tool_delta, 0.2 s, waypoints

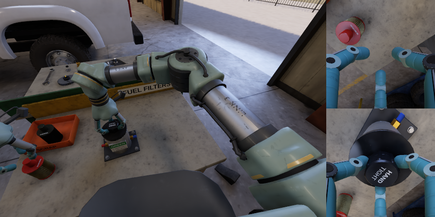R -215 450 326, -1 100 0, 41 1 -91, 40, tips 0 -27 145, 26 16 145, -23 13 145. L -431 389 165, 0 100 0, 99 0 17, 39, tips 0 27 146, 24 -14 146, -24 -14 146. Base. Camera 612, 0 72 69, 100 -1 0

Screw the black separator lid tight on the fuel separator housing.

R506502502499501571485t502523489i457478467m537493479 L500501500500500500501t500500500i500500500m500500500 B500500500
